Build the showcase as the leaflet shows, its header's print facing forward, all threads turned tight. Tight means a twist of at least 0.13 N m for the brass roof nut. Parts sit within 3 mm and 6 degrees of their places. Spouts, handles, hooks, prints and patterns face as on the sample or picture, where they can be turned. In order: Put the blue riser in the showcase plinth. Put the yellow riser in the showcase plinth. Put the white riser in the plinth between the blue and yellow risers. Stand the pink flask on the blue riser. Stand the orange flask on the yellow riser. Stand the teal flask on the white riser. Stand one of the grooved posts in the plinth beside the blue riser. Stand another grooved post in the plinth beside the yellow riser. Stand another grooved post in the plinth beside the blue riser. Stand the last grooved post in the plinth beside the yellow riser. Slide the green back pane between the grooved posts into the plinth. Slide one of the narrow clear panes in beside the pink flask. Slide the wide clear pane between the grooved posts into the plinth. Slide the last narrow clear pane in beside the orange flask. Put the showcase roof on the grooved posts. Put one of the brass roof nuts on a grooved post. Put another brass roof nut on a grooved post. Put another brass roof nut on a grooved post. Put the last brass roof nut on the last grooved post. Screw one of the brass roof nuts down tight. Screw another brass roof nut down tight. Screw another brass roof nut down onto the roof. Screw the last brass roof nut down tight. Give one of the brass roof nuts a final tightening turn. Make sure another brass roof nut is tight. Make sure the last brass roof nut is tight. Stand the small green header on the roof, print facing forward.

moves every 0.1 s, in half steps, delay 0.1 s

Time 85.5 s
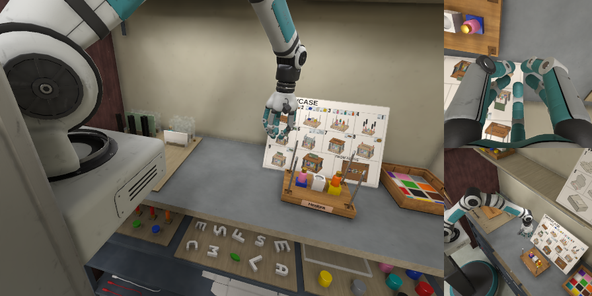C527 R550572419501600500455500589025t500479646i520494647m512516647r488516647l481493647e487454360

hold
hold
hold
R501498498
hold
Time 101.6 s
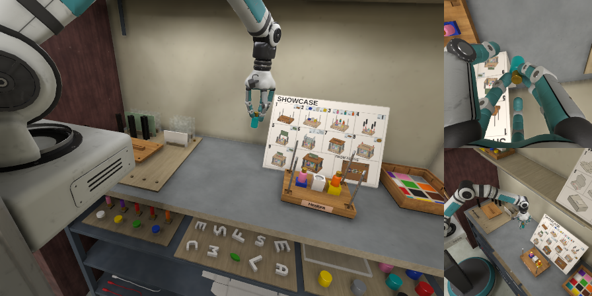C527 R530557433500600500482500598068t500447647i512496650m507511650r465548647l485495651e466452366

hold
hold
hold
hold
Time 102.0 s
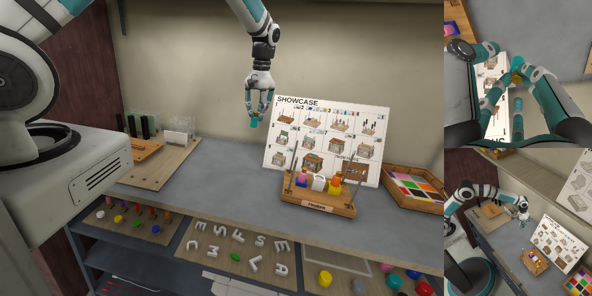C527 R531558433500600500482500598068t500447647i512496650m507511650r465548647l485495651e466452366

R509500491
R522504484500502500500
R542512469
R563518454500504500500
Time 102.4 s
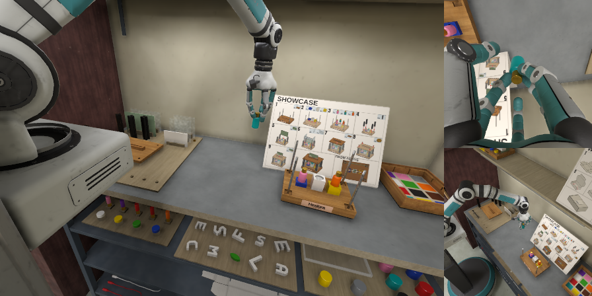C527 R533558432500600500483500599068t500447647i512496650m507511650r465548647l485495651e467453365

R580522444500504500500
R590522439501506498500
R593524436501506498500
R591524435500504500500
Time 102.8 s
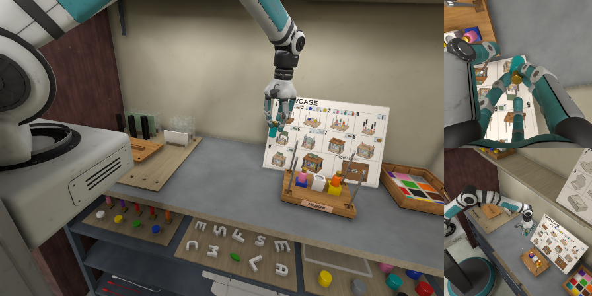C527 R547562423500600500485500599068t500447647i512496650m507511650r465548647l485495651e476459363

R590530436498504499500
R589538441500506497500
R588544445500506497500
R586548449501506498500
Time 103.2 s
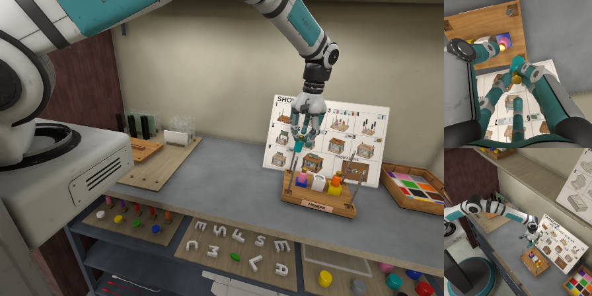C527 R567569409500600500489500599068t500447647i512496650m507511650r465548647l485495651e488470359

R573552456501504498500
R554552465
R527540483498502499500
R506528495
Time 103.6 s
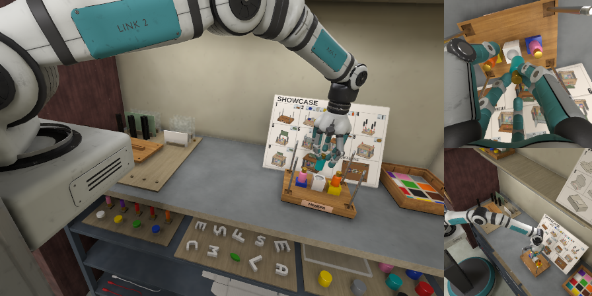C527 R587582398500600500493500600068t500447647i512496650m507511650r465548647l485495651e499487356

R497514500
R498502499501500498500
hold
hold
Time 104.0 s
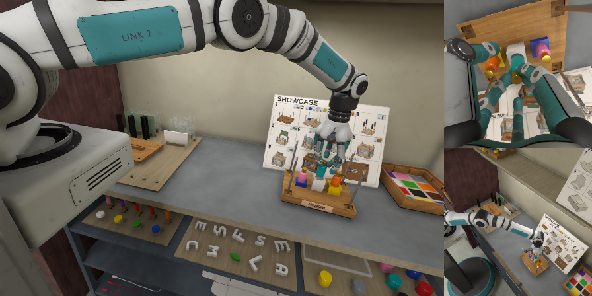C527 R588586398500600500493500600068t500447647i512496650m507511650r465548647l485495651e500491356

R496502499498500499500
R496508499497500498500
R496510499497500498500
R497508498
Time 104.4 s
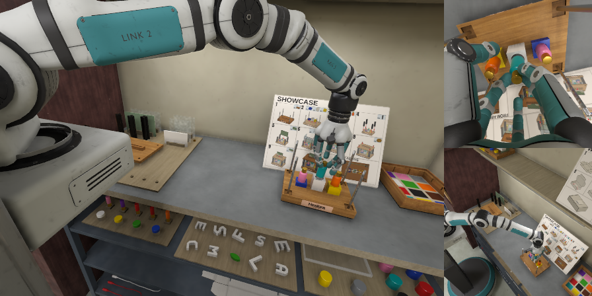C527 R588587398501600499494501600068t500447647i512496650m507511650r465548647l485495651e500492357

R498506499
R498506499
R497504498
R496502499
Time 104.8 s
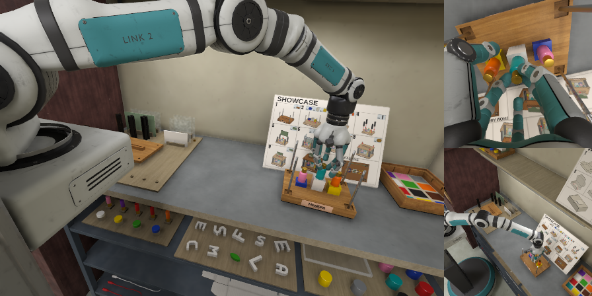C527 R588589398501600498494502600068t500447647i512496650m507511650r465548647l485495651e500493357

hold
hold
R498498499
hold
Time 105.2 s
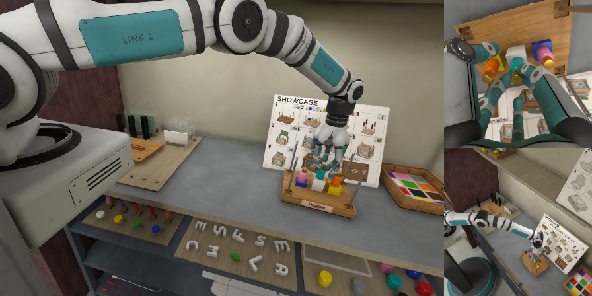C527 R588590398502600498494502600068t500447647i512496650m507511650r465548647l485495651e500493357

hold
Ri506498501m504505501l494498501
hold
hold
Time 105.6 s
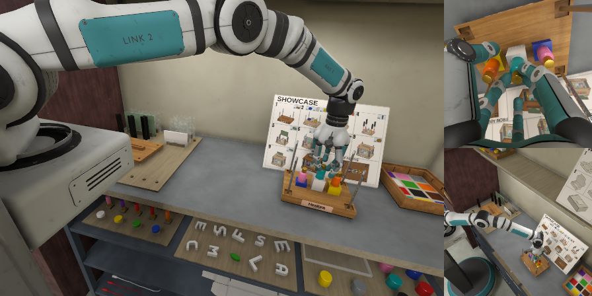C527 R588590398502600498494502600069t500447647i514495650m509513650r465548647l483495651e500493357

Ri506498500m504505500l494498500
Ri506498500m504505500l494498500
Ri506498500l494498500
Ri506498500m503504500l497499499
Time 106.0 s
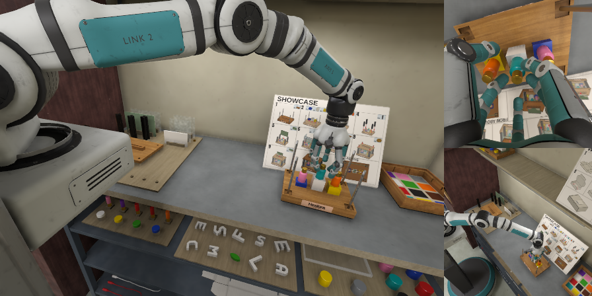C527 R588590398502600498494502600074t500447647i521493651m513518651r465548647l476493651e500493357

Rm502502499
Ri501500499l501500499
Ri499500498m500500498l502500498
Ri498501498m499499498
Ri498501498m498498498l502501498
R497496498t500502500i504499498m503504498r501498500l496499498
